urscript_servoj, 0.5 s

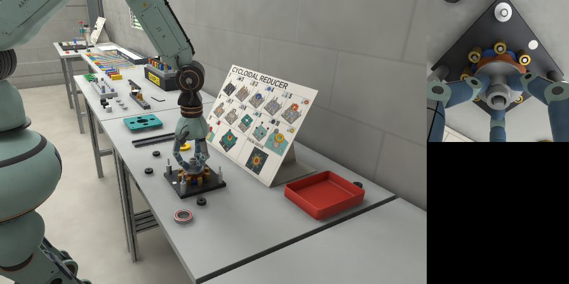R joints 39 43 105 6 29 -136, 380 -312 864, 0 0 -100, -4 100 0, 23, tips 0 -18 146, 16 10 146, -18 10 146. Torso joints 318. Base. Camera -131 -946 1305, 62 67 -42, 73 -68 0
servoj([0.6765, 0.7467, 1.8285, 0.1047, 0.5109, -2.3757])
rq_move(214)
set_thumb([0.000, -0.018, 0.146])
set_index([0.016, 0.010, 0.146])
set_middle([-0.018, 0.010, 0.146])
set_torso([0.318])
set_base([0.000, 0.000, 0.0000])

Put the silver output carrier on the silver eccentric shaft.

servoj([0.6769, 0.7698, 1.8268, 0.1123, 0.4899, -2.3459])
rq_move(240)
set_thumb([-0.001, -0.004, 0.140])
set_index([-0.002, 0.000, 0.135])
set_middle([0.002, -0.001, 0.134])
